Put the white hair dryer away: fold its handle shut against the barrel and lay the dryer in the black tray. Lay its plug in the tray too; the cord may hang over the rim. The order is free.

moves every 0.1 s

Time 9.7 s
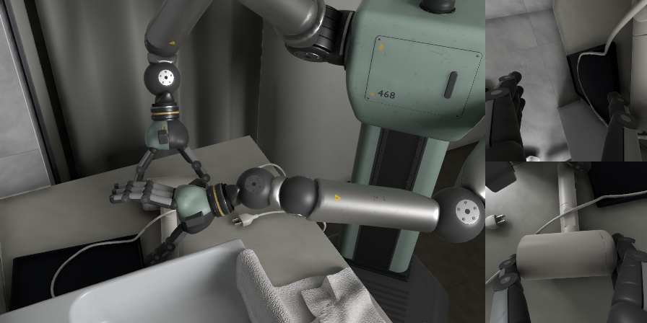C540 R466689459508584446401500486126t500422643i523574646m500577645r477574646e493569469 L455677418406530487532591475126t500576645i523426647m500426647r477426647e600665417

Rt500503502i500496502m500498501r500497502
Rt500522507i500490504m500486505r500491504
Rt500543509i500481506m500476507r500483506
Rt500547507i500476505m500476506r500477505
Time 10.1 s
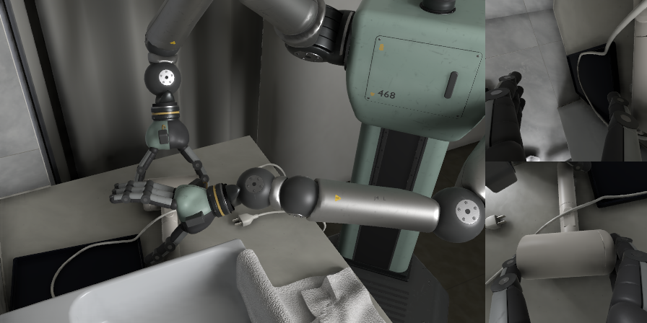C540 R466689459508584446401500486126t500428645i523570647m500573646r477570647e493569469 L455677418405530487532591475126t500576645i523426647m500426647r477426647e600665417

Rt500548507i500472504m500471507r500472504 L505499500501500501500
Rt500546506i500469503m500471507r500469503 L510499501
Rt500545505 L516500500501499500500
Ri500471503r500471503 L522503499501498499500
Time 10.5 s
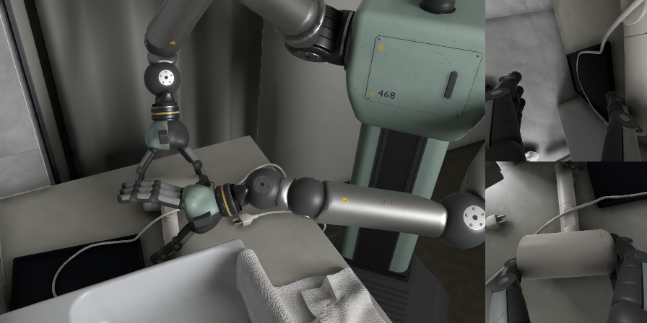C540 R466689459508584446401500485125t500430645i523568646m500572646r477568646e493569469 L459676417405529486532592476126t500573646i523426647m500426647r477426647e603667415

L528505499502496498500e520510491
L531505501502496498500t500505498e522510491
L530504505502496498500t500506497e521511494
L528503510502496498500t500507497e518512497
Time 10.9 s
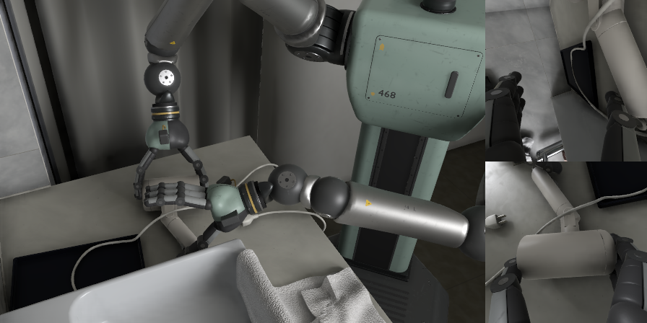C540 R466689459508584446401500485125t500430645i523568646m500572646r477568646e493569469 L472678418407532482535592481126t500573646i523426647m500426647r477426647e612671412

L527502515502496498500t500507497e515511499
L526500518502495498500e513511500
L523499520503495498500t500504498e509509502
L520499523503496499500
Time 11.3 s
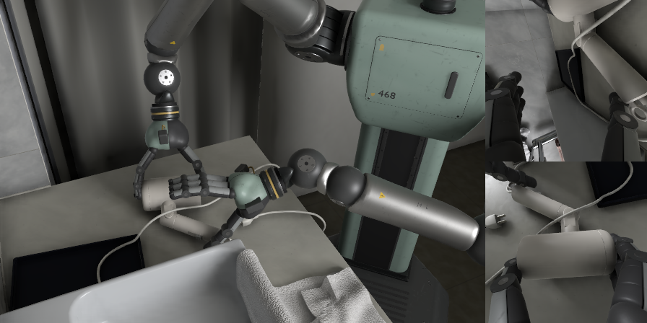C540 R466689459508584446401500485125t500430645i523568646m500572646r477568646e494569469 L481678425409535477539591486126t500578644i523426647m500426647r477426647e618676412

L516500525502496499500
L512500526502496499500t500501499
L508499524501497499500
L506499522501497499500t500500499
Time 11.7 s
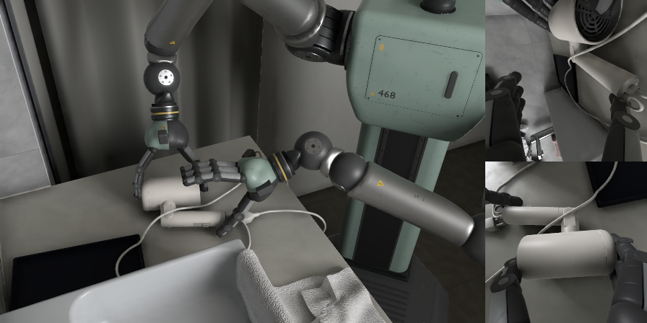C540 R466689459508584446401500485125t500430645i523568646m500572646r477568646e493569469 L486678436411537473541591491126t500578644i523426647m500426647r477426647e618678414

L504499518t500499500
Rt500543506i500470504m500471507r500470504 L502499514501499500500t500498501
L502499511
Lt500499501
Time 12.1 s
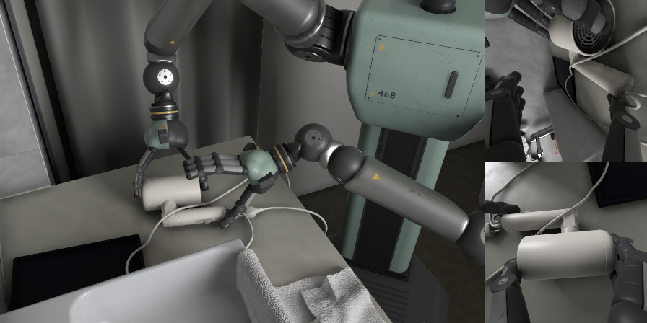C540 R466689459509584447401500484125t500430645i523568646m500572646r477568646e493569469 L487678441412538472542591491126t500575645i523426647m500426647r477426647e616677415

L501499504501499500500
hold
hold
Lt500501500
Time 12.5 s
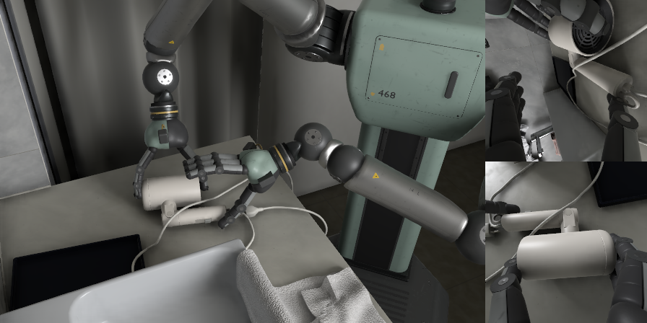C540 R466689459509584447401500483125t500430645i523568646m500572646r477568646e493569469 L487678441412538472542590491126t500575645i523426647m500426647r477426647e615677415

hold
hold
hold
Lt500502499
hold
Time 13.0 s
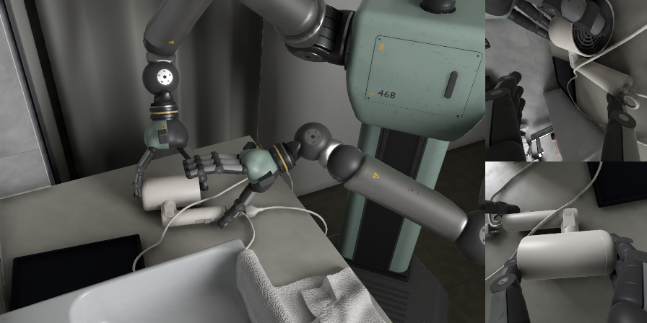C540 R465689459509584447401500483125t500430645i523568646m500572646r477568646e493569469 L487678441412538472542590491126t500574646i523426647m500426647r477426647e615677415

hold
Lt500503498
hold
Lt500504498
hold
Lt500505498
R501500499 L501499503
R501496499e498495503 L501495503e499495500
R501489499t500542506i500470504r500469504e498488503 L501488502t500504498e499488500
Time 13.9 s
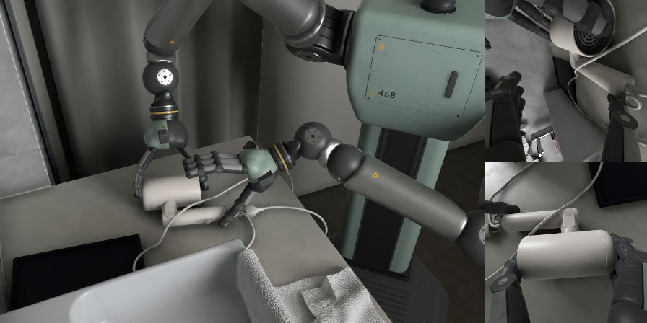C540 R466688459509585447401500483125t500430645i523568646m500572646r477568646e493569469 L487678441412538472542590492126t500576645i523426647m500426647r477426647e615677415

R501480499e499481502 L501480502e499483501
R502472499e502477501 L502475501e499482503
R502471499e502476501 L502474501t500502499e499482503
R501473499e501477502 L502475501e499482503
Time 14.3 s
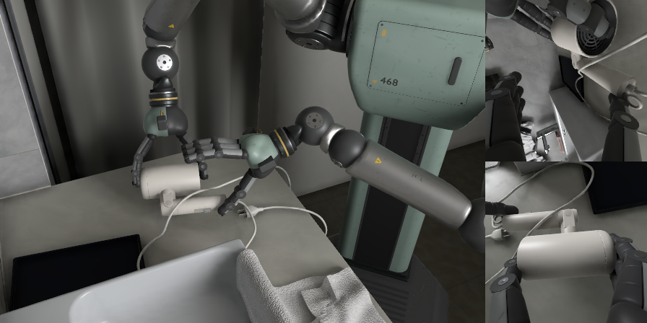C540 R466679459508584447401500484125t500430645i523568646m500572646r477568646e494559469 L487668441412538472542591492126t500577644i523426647m500426647r477426647e615668415

R501476499e499479502 L501478501e499482502
R501477499e498480501 L501480502t500501499e500481501
R501476499e498479501 L501479502e500480501
R501475499e498479501 L501478501t500501500e500480501
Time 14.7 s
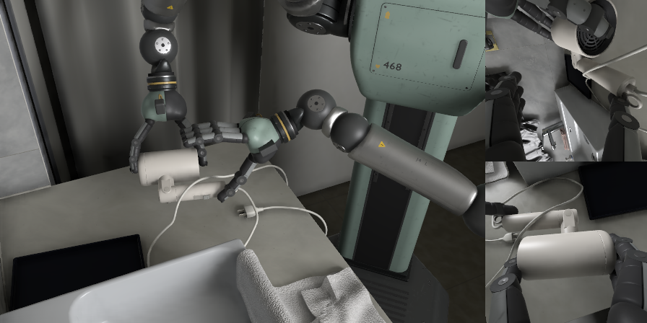C540 R466670459508585447401500485125t500430645i523568646m500572646r477568646e495550469 L487658441412538472542590492126t500576644i523426647m500426647r477426647e615659415

R502477499e498480501 L501480501e500480501
R502477499e498480502 L502479501e500480501
R501478499e497481502 L502481501e500480500
R501484499e494485501 L501486502e501480499
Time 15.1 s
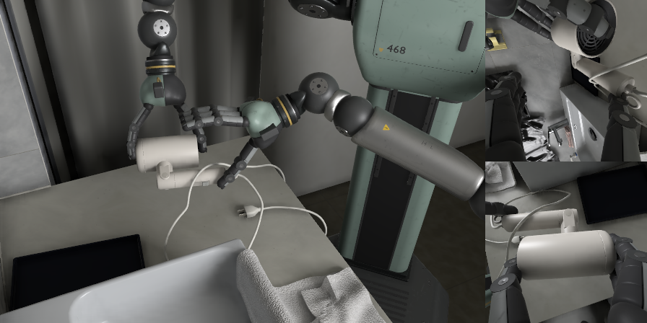C540 R466661459508584447401500485125t500430645i523568646m500572646r477568646e495541469 L487650441412538472542590492126t500576645i523426647m500426647r477426647e615650415

R502491499e494492501 Lt500501499e501488500
L501498501t500500499
hold
hold
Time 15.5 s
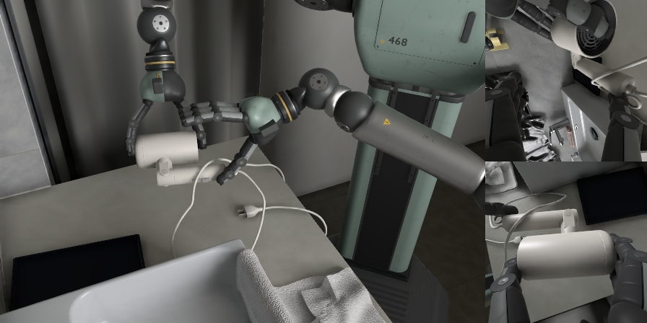C540 R465660459508585447401499485125t500430645i523568646m500572646r477568646e493539469 L487648441412538472542590492126t500575645i523426647m500426647r477426647e615647415

R502496499
R501497499 L502498501
R497498494 L507489497
R493499489499500499500 L514480493501500501500
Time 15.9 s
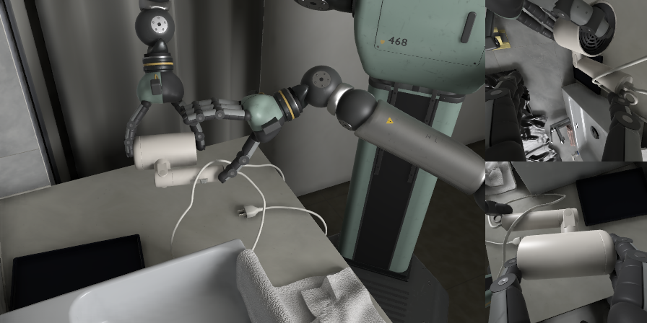C540 R464660458508584447401500485125t500430645i523568646m500572646r477568646e493540469 L488645440412538472542591492126t500575644i523426647m500426647r477426647e616648415

R489501485499499499500t500541506i500469504r500468504 L524475486504500502500t500502500
R486502483 L532476480507499503500t500501500
R484502481499499500500 L538483475510499504500t500499501
R482503479499498500500 L541490473513499505500e530538532
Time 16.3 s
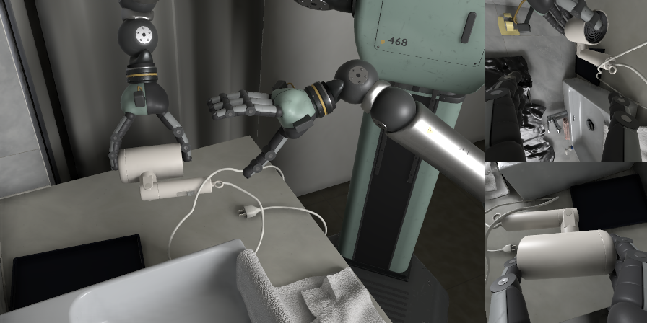C540 R457662450510584447402501482125t500430645i523568646m500572646r477568646e491543467 L502637431410537476537593504126t500576645i523426647m500426647r477426647e626660422

R480504478499498500500 L543495471514498506500e527531531
R479505477499498500500 L542495471514498506500e522521523
R477506474499497500500 L542496472515499506500e521512511
R475507471499497500500 L542496472515499506500
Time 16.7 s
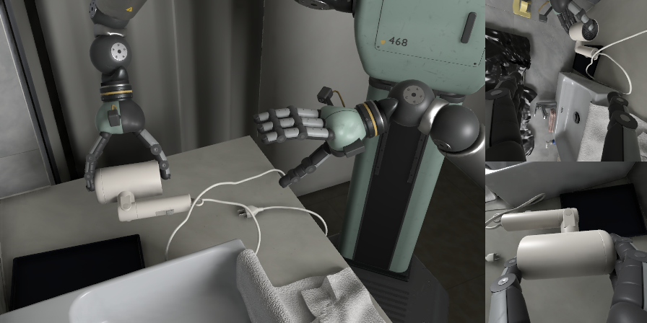C540 R449665440513584447402501479125t500430645i523568646m500572646r477568646e487549466 L518636420408534481529593522126t500575645i523426647m500426647r477426647e637670432

R473507469499497500500e483520502 L543496471515499506500
R472507469499498500500e484525499 L543495472515499506500
R472507469498498501500e486532493 L543495473515499506500
R473509470e487535492 L542496472515499506500
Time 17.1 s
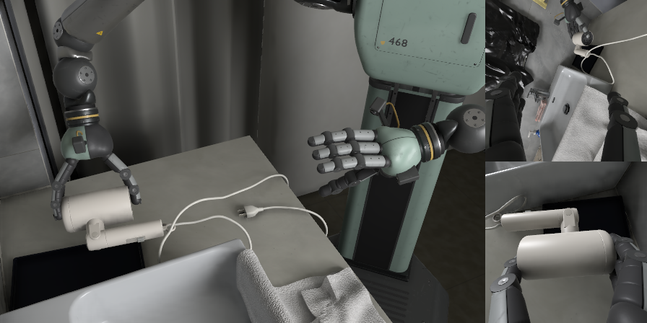C540 R434670425515583447403501474125t500430645i523568646m500572646r477568646e481559465 L539634406405528487519587546126t500575645i523426647m500426647r477426647e652670429

R474509470499499500500t500540506i500468504r500467504e486537495 L542495472514499506500
R476509473 L541495473514499506500
R479509476e487535501 L538496476513499505500
R481508480e488534502 L535497478512499505500
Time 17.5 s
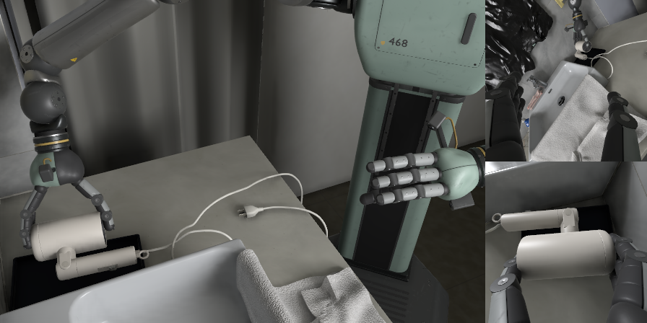C540 R424675413516584448404502473125t500429645i523567646m500572646r477568646e475574464 L556633395403523490512577563126t500575645i523426647m500426647r477426647e667669429

R485506483e490531503 L530496481510499505500
R488503487e492527504 L524497485508499504500
R494501493 L514498492
L506499497
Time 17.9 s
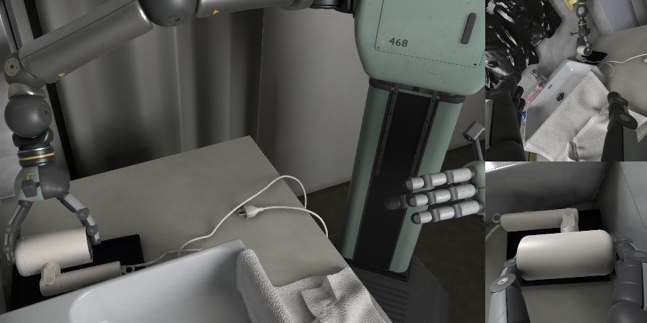C540 R419677408516584447404501473125t500429645i523567646m500572646r477567646e472585465 L564632389402519491508571570126t500575645i523426647m500426647r477426647e674668431

hold
hold
R502497501499500500500
L501499501
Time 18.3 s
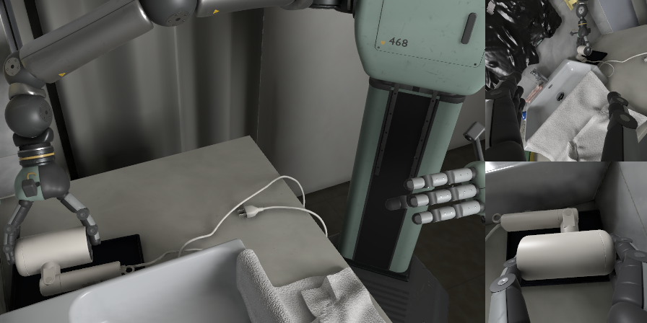C540 R419677408516583447404501473125t500429645i523567646m500572646r477567646e472585465 L564632389402519491508571570126t500575645i523426647m500426647r477426647e674668430

hold
hold
hold
hold
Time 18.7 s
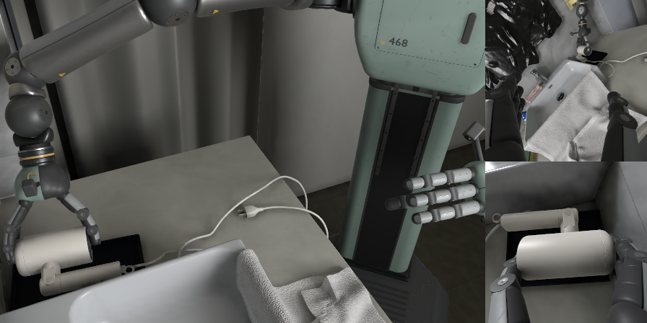C540 R419677408516583447404501473125t500429645i523567646m500572646r477567646e472585465 L564632389402519491508571570126t500575645i523426647m500426647r477426647e674668430

hold
Rt500539506m500473506
hold
hold
R502503502500499500500
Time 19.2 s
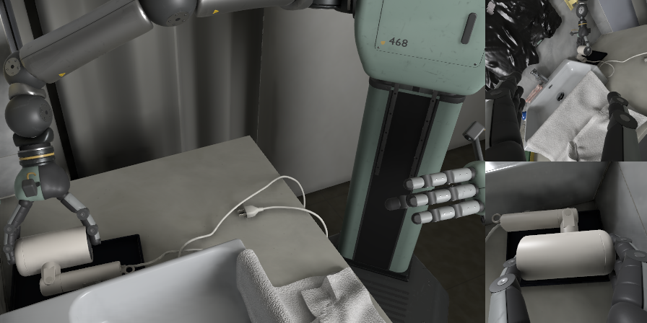C540 R419677408516583447404501473124t500429645i523567646m500571646r477567647e472585465 L564632389402519491508571570126t500575645i523426647m500426647r477426647e674668430

R502510503
R501513503500499501500
R501513503
R502511502
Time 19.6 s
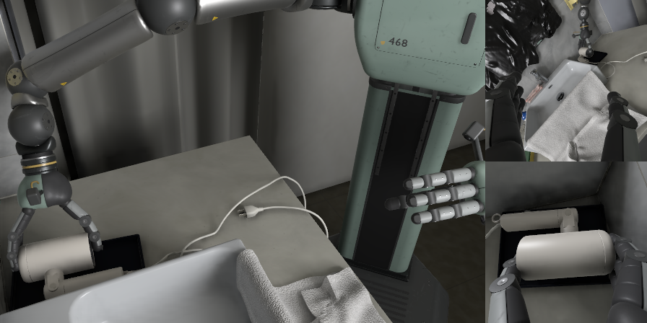C540 R419682409516584448404500472124t500428645i523567646m500570646r477567647e471590465 L563632389402519491508571570126t500575645i523426647m500426647r477426647e674668430

R502509502
R502506502
R502505502e499512499
R501502501
